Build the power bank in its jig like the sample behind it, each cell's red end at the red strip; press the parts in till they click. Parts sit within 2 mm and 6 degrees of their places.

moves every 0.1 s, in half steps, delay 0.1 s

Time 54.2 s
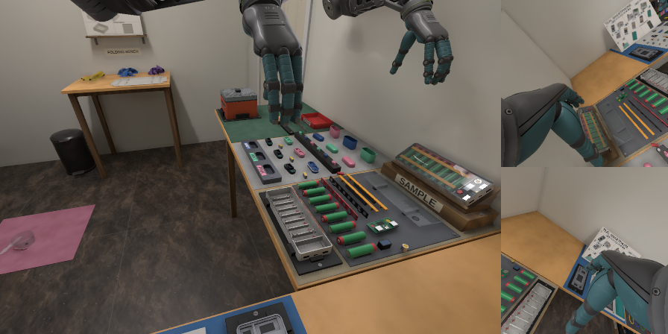C532 R517530344500600500525500403096t515488623i521606624m504606625r487607622e423487398 L606531407501600500475500597096t515512623i521394624m504394625r487393622e587488520

hold
B500500497
B499500490
B498500481
B497500471
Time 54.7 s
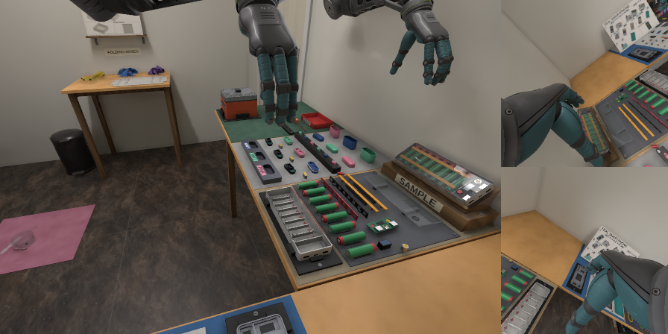C532 R513530343500600500523500403096t515488623i521606624m504606625r487607622e421487400 L604531404501600500477500597096t515512623i521394624m504394625r487393622e588488517

B496500461
B494499452
B493499445
B493499438
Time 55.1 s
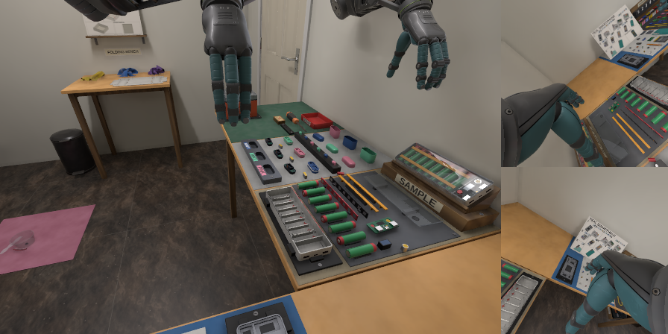C532 R494530344500600500509500400096t515488623i521606624m504606625r487607622e411487413 L593532391501600500491500600096t515512623i521394624m504394625r487393622e592488506

B493499432
B492498427
B491497423
B491497420
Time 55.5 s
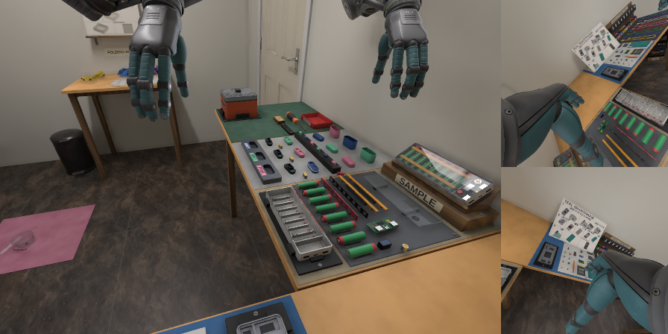C532 R464530350500600500488500401096t515488623i521606624m504606625r487607622e398487435 L571531375501600500512500599096t515512623i521394624m504394625r487393622e595488487

B491496418
B491495418
B491495419
B492495422
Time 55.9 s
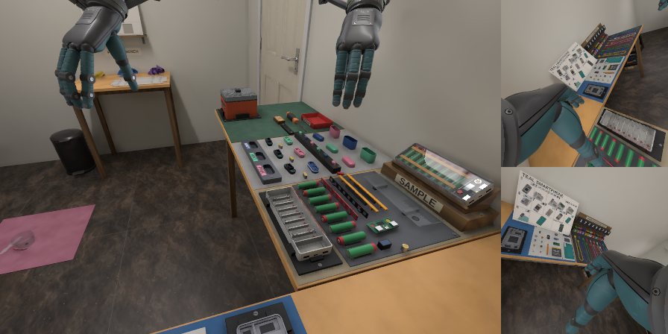C532 R432530364500600499464500407096t515488623i521606624m504606625r487607622e389487463 L542532362501600500536500593096t515512623i521394624m504394625r487393622e592488465

B493495425
B494495429
B495495435
B496495441
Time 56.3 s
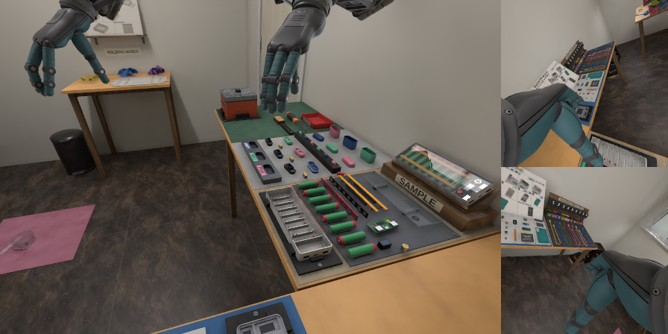C532 R407530382500600499445500417096t515488623i521606624m504606625r487607622e385487488 L514531357501600500555500583096t515512623i521394624m504394625r487393622e585488447

B497496449
B497496457
B498497466
B498498475
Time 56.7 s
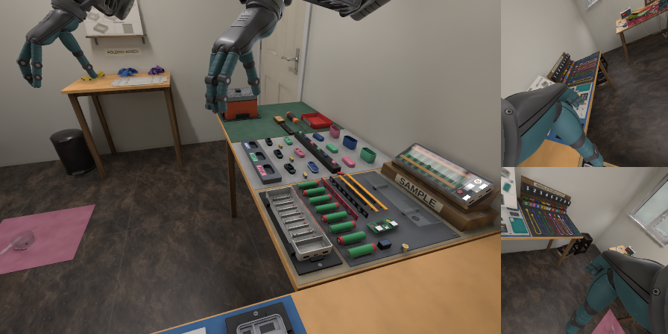C532 R393530396500600499434500425096t515488623i521606624m504606625r487607622e386487504 L495531357501600500566500575096t515512623i521394624m504394625r487393622e578488436

B499499485
hold
hold
hold
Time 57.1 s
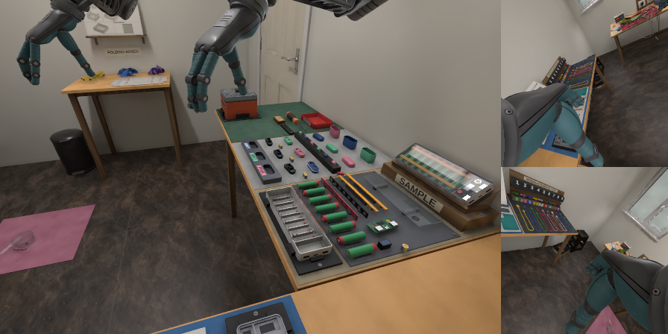C532 R390530399500600499432500427096t515488623i521606624m504606625r487607622e386487507 L492531357501600500568500573096t515512623i521394624m504394625r487393622e577488434

hold
hold
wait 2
Re498504500 Le500506498
R500498500 L500498500
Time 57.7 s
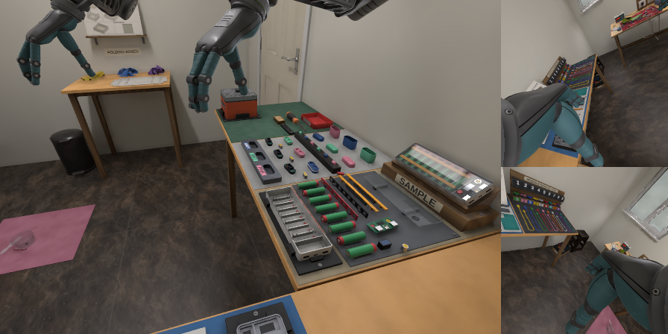C532 R390530399500600499432500427096t515488623i521606624m504606625r487607622e386487507 L492531357501600500568500573096t515512623i521394624m504394625r487393622e577488434

Re496514499 Le503514497
Re497518497 Le503518495
Re495522497 Le504522493
Re495520497 Le502522492
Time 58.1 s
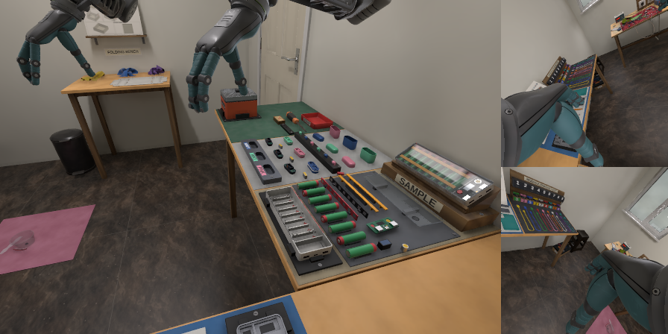C532 R390530399500600499432500427096t515488623i521606624m504606625r487607622e385490506 L492531357501600500568500573096t515512623i521394624m504394625r487393622e577491433

Re495524497 Le502526492
Re493526494 Le502530490
Re491528494 Le503532488
Re492528492 Le502534486
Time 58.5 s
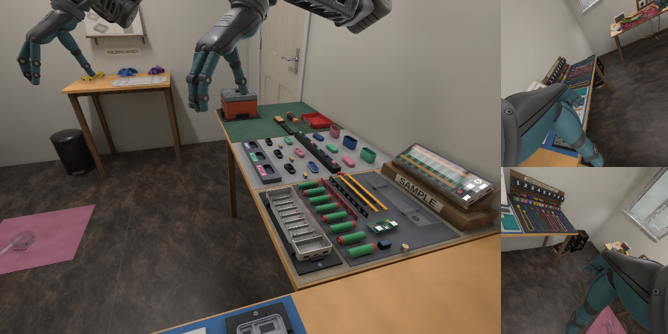C532 R390530399500600499432500427096t515488623i521606624m504606625r487607622e384496505 L492531357501600500568500573096t515512623i521394624m504394625r487393622e578498431

Re492530492 Le502536486
Re492532490 Le502538484
Re492532490 Le501538482
Re495532488 Le501538482
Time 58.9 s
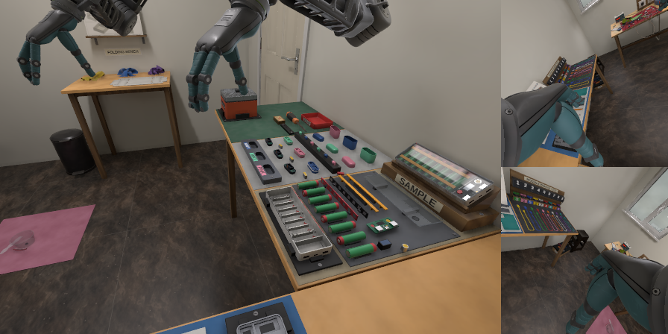C532 R390530399500600499432499427096t515488623i521606624m504606625r487607622e382503503 L492531357501600500568500573096t515512623i521394624m504394625r487393622e578506428

Re495532488 Le499538481
Re493530488 Le499538479
Re493530486 Le497538479
Re495530486 Le498538477
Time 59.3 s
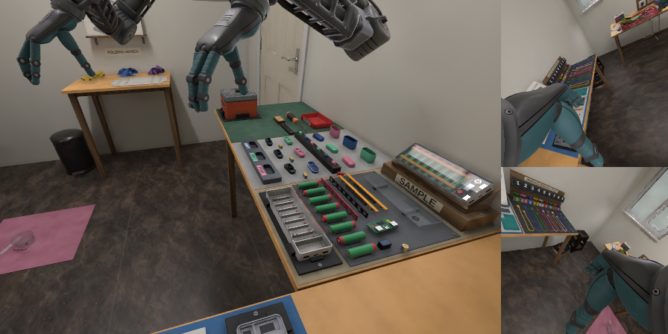C532 R390530399500600499432500427096t515488623i521606624m504606625r487607622e381510501 L492531357501600499568500574096t515512623i521394624m504394625r487393622e578514424

Re493530486 Le496538476
Re493530486 Le496538474
Re494530484 Le496538474
Re494530484 L500500500e495536472
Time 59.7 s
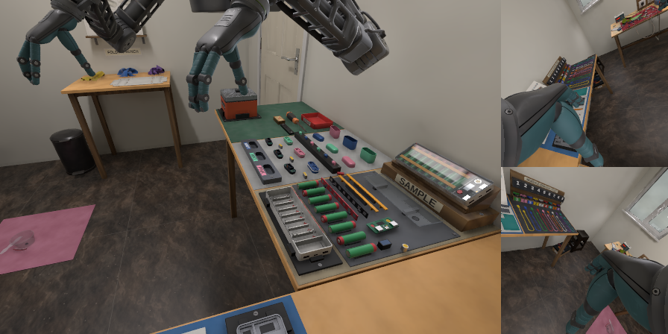C532 R390530399500600499432500427096t515488623i521606624m504606625r487607622e379516498 L492531357500600500568500574096t515512623i521394624m504394625r487393622e577522419

Re496528484 Le495536472
Re496528484 L500502498e493534471
Re496524484 Le495530472
Re495520486 Le496526476
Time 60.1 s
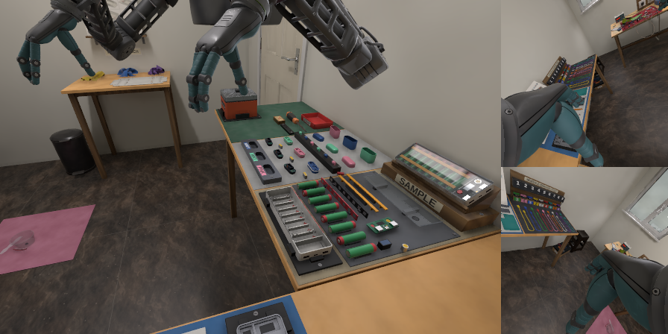C532 R390530399500600499432500427096t515488623i521606624m504606625r487607622e379522495 L492531357500600499568500574096t515512623i521394624m504394625r487393622e576530413

R500502500e497516489 Le495520480
Re498514491 Le496516484
Re498510493 L500502500e497512487
Le499510489
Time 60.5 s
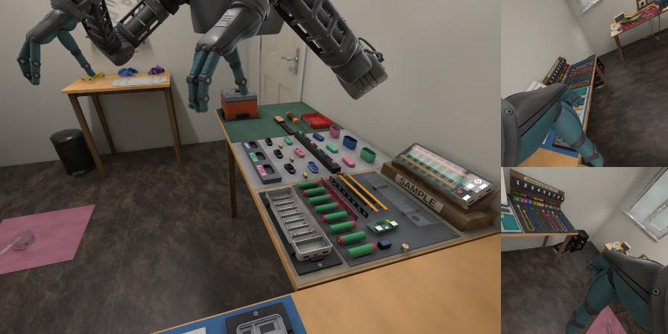C532 R390530399500600499432500427096t515488623i521606624m504606625r487607622e378525493 L492531357500600500568500574096t515512623i521394624m504394625r487393622e575533409

hold
hold
hold
hold
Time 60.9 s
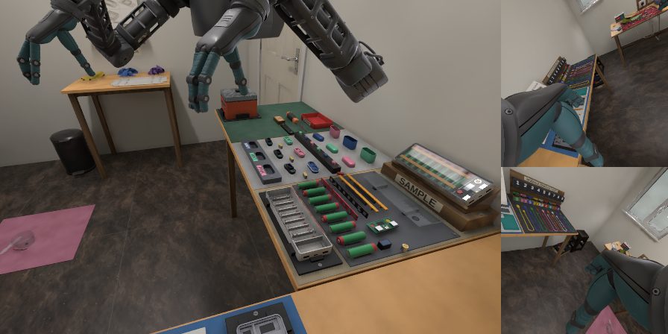C532 R390530399500600499432500427096t515488623i521606624m504606625r487607622e378526492 L492531357500600500568500574096t515512623i521394624m504394625r487393622e575534409

hold
Li499500500m500513500r500505501
Li496500500m500539491r500528499
Li495500500m501556468r501560478
Li496500500m502545454r502557452
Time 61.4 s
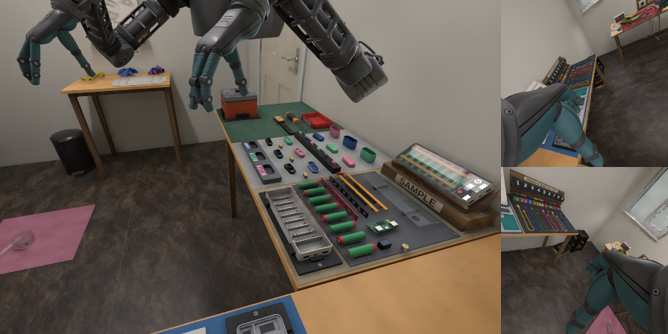C532 R390530399500600499432500427096t515488623i521606624m504606625r487607622e378526492 L492531357500600500568500574082t515512623i518394624m504436614r485428618e575534409

Lm502521461r505532448
Lr502507472
Lr500501492
Lr500500496
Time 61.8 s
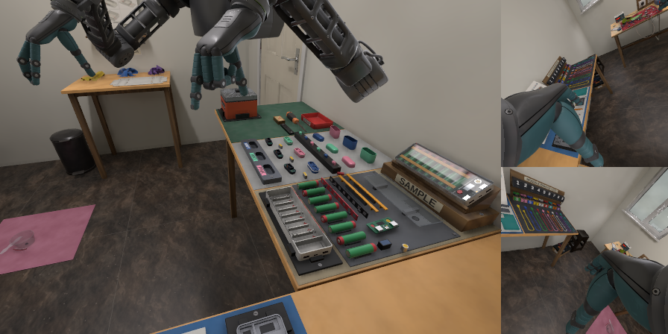C532 R390530399500600499432500427096t515488623i521606624m504606625r487607622e378526492 L492531357500600500568500574072t515512623i516395624m506456575r490460570e575534409

L504504499500498500500t500491501i499514501
L513516497500494500500t500488501i499517501
L526530494500486500500t500486501i500514501
L544546491500478500500t500488500i500513500
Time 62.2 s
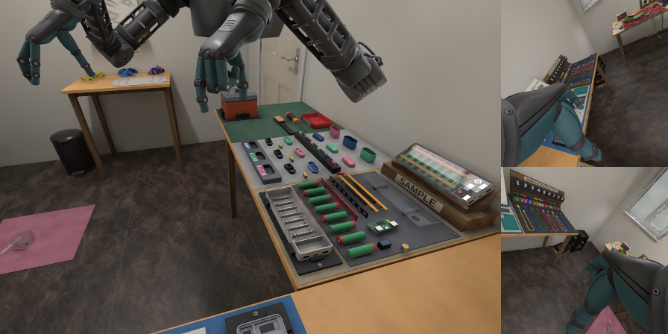C532 R390530399500600499432500427096t515488623i521606624m504606625r487607622e378526492 L495535356500600500564500577051t515500624i515411625m506456575r490460566e576535413

L557560488500472500500t500487500i500513500
L568570484500470500500t500488500i500511500
L572574483500470498500t500488500i500512500
L572574483499470498500t500490500i500512500
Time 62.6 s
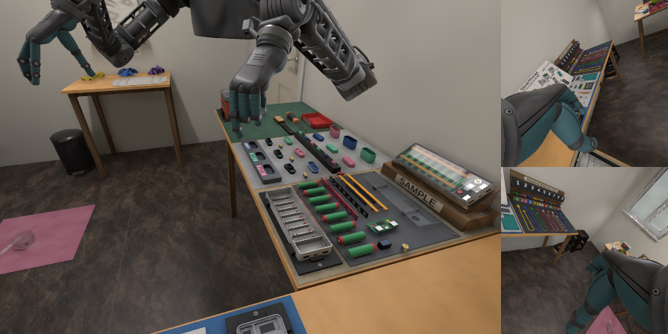C532 R390530399500600499432500427096t515488623i521606624m504606625r487607622e378526492 L509549353500600501546499589029t515485624i515426626m506457575r490460566e579539432

L572572483498470500500t500491500i500505500
L572572483500470500500t500491500i500504500
L572572483500468500500t500492498i501511497m500500499
L575570482498468500500t500499500i500503500m499500500
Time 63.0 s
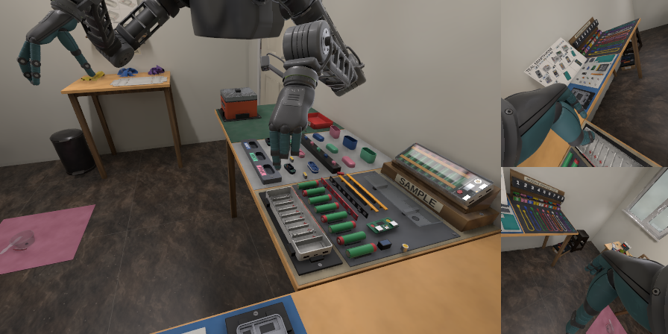C532 R390530399500600499432500427096t515488623i521606624m504606625r487607622e378526492 L524565350500600501525499597012t515474624i515436625m507457574r490460566e577540447

L575570482498470500500t500492498i501508498m500500499
L575570482500470500500t502475492i504522491m500500497r500499498
L577568482500470500500t500499500i500499500m500500501r500499500
L577566481499470498500t499508503i498488504m500500501r500500501
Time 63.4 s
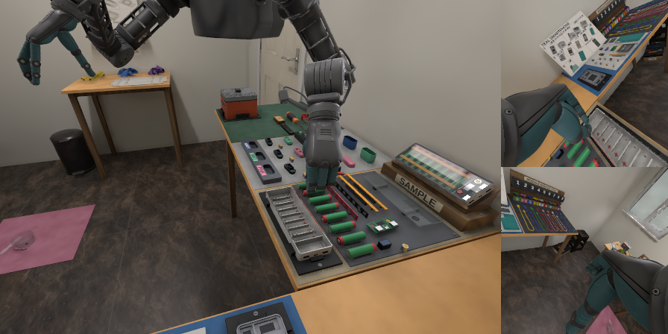C532 R390530399500600499432500427096t515488623i521606624m504606625r487607622e378526492 L541580346500600500502500600000t516461621i517449621m506457573r490459565e573542455

L577564481499470498500t499510503i498486504m500500502
L577560482500470500500e496506501
L572552485500472500500e516494494
L561540487500476500500e513496491
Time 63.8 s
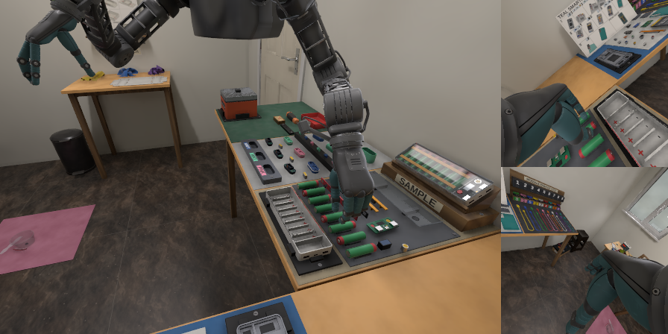C532 R390530399500600499432500427096t515488623i521606624m504606625r487607622e378526492 L557593343500600500481500598010t515471624i515435625m506457575r490460566e572543456

L544528489500482500500e500502494
R498500500 L524516494
L513506497
L506502500499498498500
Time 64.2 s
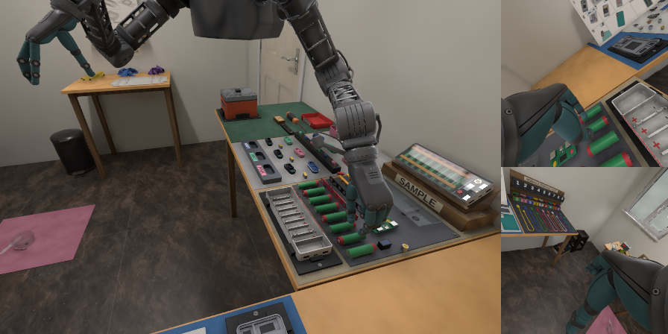C532 R390530399500600499432500427096t515488623i521606624m504606625r487607622e378526492 L564597341500600501473499596010t515471624i515435625m506457575r490460566e573543455

hold
L496500499500500500500
hold
hold
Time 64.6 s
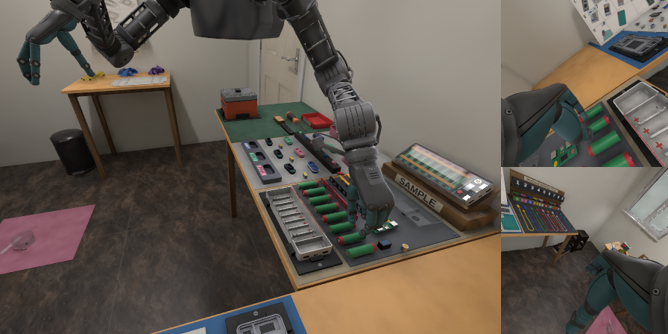C532 R390530399500600499432500427096t515488623i521606624m504606625r487607622e378526492 L564597341501600500472500596010t515471624i515435625m506457575r490460566e572543455

hold
L494514499
L491526496
L491530496
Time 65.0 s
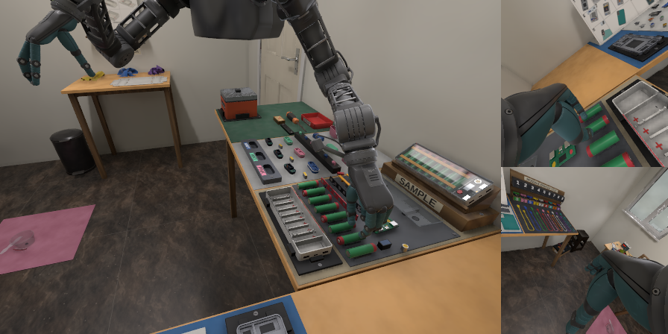C532 R390530399500600499432500427096t515488623i521606624m504606625r487607622e378526492 L563600340500600500472500596010t515471624i515435625m506457575r490460566e571544454

L496526499
L500520502
L502512500t500496500i500504500
L500506500
